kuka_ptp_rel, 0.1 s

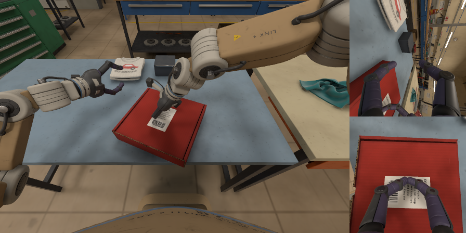R joints 113 -2 -119 88 -34 7 -148, 437 73 83, 20 45 -87, 92 -40 0, 0, tips 0 -6 145, 0 5 146. L joints 30 32 -7 115 -56 -36 -112, 553 218 164, 83 -44 -34, 31 -14 94, 49, tips 0 33 146, 0 -33 146. Torso joints 423. Base. Head 0 52. Camera 104 2 484, 61 0 -79, 0 -100 0

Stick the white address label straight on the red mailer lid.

R: PTP_REL {A1 -0.02, A2 0.25, A3 -0.33, A4 -1.39, A5 0.18, A6 1.26, A7 -1.01}
R: SET_index({index_x 0.0, index_y -1.3, index_z -0.3})
L: GRIP(49.7)
